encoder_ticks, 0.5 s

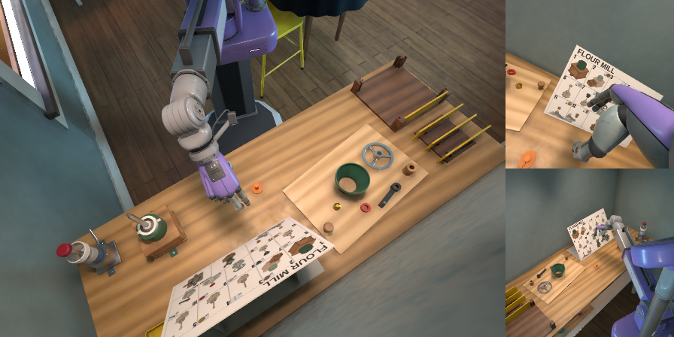R joints 13 102 139 21 -70 -20, 744 -78 237, -2 16 -99, 99 14 0, 67, tips 15 6 122, 23 89 123, 6 88 123, -9 31 78, -18 32 70. Torso joints 642. Base. Camera 980 -52 843, -42 4 -91, 25 97 -8
2201,3209,139,2292,1250,1820,67,15,6,122,23,89,123,6,88,123,-9,31,78,-18,32,70,642,0,0,2048

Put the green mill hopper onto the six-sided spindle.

2059,3180,118,2199,1321,1914,67,15,6,122,23,88,123,6,89,123,-9,31,78,-18,33,70,642,0,0,2048
